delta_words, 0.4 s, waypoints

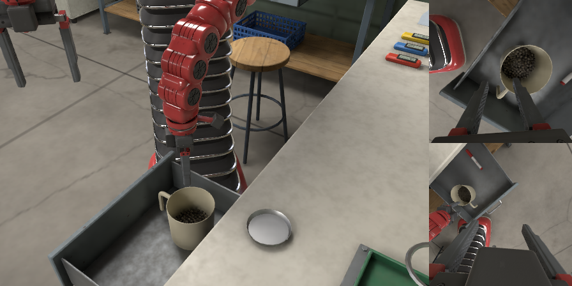R -287 342 586, 0 100 0, -98 0 -18, 80. L -75 680 694, 0 100 -4, 17 -4 -98, 44. Camera 840, 0 64 77, 100 0 0

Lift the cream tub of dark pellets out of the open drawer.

R right 0 tipaway 0 L down 73 near 3 tipaway 0 close 9
